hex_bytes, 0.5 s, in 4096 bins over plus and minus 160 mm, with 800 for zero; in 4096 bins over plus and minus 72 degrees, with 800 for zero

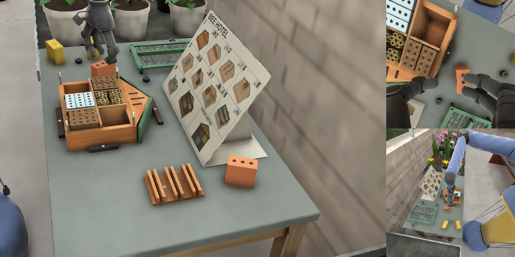R -243 644 1212, 1 100 -2, -62 2 78, 46, tips 0 -35 158, 15 34 160, -15 34 160. Base. Camera 754, 4 60 80, 100 -7 0

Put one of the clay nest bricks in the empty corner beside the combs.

7349A894B8167F9750B28800800800800800800800800800800800800
